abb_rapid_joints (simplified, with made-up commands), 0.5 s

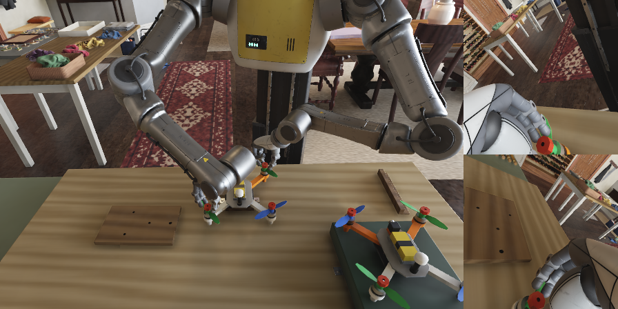R joints 67 20 -95 77 -103 99 7, 458 -84 904, 0 0 -100, -37 -93 0, 27, tips 15 30 134, 26 74 135, 7 72 135, -11 43 71. L joints 32 42 -97 136 31 -52 -10, 204 23 905, 0 0 -100, 40 92 0, 27, tips 15 -29 134, 25 -72 136, 7 -73 135, -11 -43 71. Torso joints 917. Base. Camera 976 220 1532, -74 -31 -59, -37 93 -3
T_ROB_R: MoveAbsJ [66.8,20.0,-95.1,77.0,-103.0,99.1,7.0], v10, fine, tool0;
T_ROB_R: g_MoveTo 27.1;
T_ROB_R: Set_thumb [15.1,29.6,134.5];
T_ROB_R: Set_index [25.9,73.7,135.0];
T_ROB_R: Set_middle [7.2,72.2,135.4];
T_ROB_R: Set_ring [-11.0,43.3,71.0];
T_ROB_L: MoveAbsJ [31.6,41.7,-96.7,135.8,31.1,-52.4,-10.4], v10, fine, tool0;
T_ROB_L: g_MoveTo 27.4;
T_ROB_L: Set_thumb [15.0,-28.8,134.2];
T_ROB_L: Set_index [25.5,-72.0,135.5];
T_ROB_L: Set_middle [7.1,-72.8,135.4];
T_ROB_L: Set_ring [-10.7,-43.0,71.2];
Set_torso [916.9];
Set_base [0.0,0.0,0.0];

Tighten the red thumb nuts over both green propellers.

T_ROB_R: MoveAbsJ [66.7,20.0,-95.0,76.7,-102.8,99.1,7.1], v10, fine, tool0;
T_ROB_R: g_MoveTo 9.2;
T_ROB_R: Set_thumb [16.8,42.9,131.5];
T_ROB_R: Set_index [24.9,63.7,133.7];
T_ROB_R: Set_middle [6.2,64.0,133.7];
T_ROB_R: Set_ring [-11.0,43.3,70.0];
T_ROB_L: MoveAbsJ [32.5,41.2,-97.2,135.6,32.2,-52.3,-11.4], v10, fine, tool0;
T_ROB_L: g_MoveTo 15.6;
T_ROB_L: Set_thumb [15.6,-33.8,134.2];
T_ROB_L: Set_index [25.5,-66.2,135.6];
T_ROB_L: Set_middle [7.0,-67.0,135.5];
T_ROB_L: Set_ring [-10.7,-43.0,71.3];
